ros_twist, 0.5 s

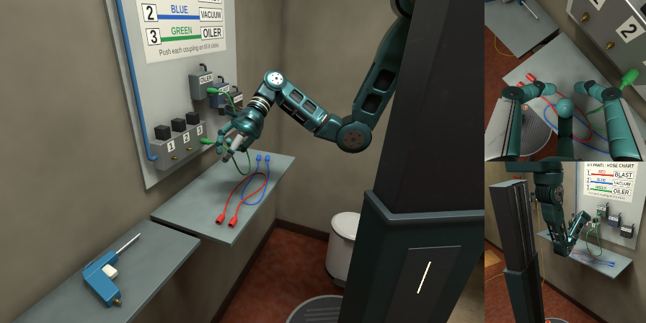R 131 435 162, 1 56 -83, 98 -16 -10, 32, tips 0 -25 147, 22 13 152, 18 -11 99. Base. Camera -584 418 502, 89 -3 -45, -5 -100 -2

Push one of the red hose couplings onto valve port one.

twist: {linear: {x: -0.130, y: -0.037, z: -0.154}, angular: {x: -0.02, y: 0.07, z: 1.03}}
gripper: {position: 0.032}
thumb: {thumb_x: 0.000, thumb_y: 0.000, thumb_z: 0.000}
index: {index_x: 0.000, index_y: 0.000, index_z: 0.000}
middle: {middle_x: 0.000, middle_y: 0.000, middle_z: 0.000}
cmd_vel: {linear: {x: 0.000, y: 0.000}, angular: {z: 0.000}}
